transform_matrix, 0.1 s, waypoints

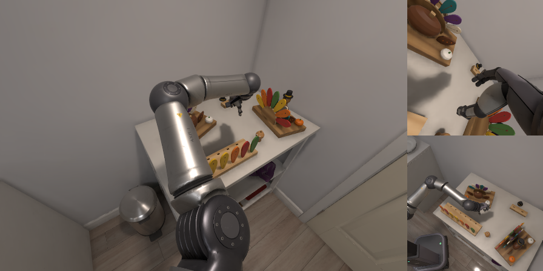R 48 -696 1028, -19 -11 -98, 50 -86 0, 58, tips 12 4 104, 20 75 105, 5 74 105, -9 34 55. Base. Head -78 45. Camera 67 -82 1455, 15 -69 -71, -98 -21 0
matrix: 0.843 0.503 -0.193 0.048 0.491 -0.865 -0.109 -0.696 -0.221 -0.003 -0.975 1.028; gripper: 0.058; thumb: 0.012 0.004 0.104; index: 0.020 0.075 0.105; middle: 0.005 0.074 0.105; ring: -0.009 0.034 0.055
base: 0.000 0.000 0.000
head: -1.357 0.785

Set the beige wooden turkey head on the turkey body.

matrix: 0.920 0.317 -0.230 -0.033 0.309 -0.948 -0.071 -0.700 -0.241 -0.006 -0.971 0.999; index: 0.020 0.074 0.105; middle: 0.005 0.075 0.105
base: 0.001 0.000 -0.001
head: -1.348 0.786
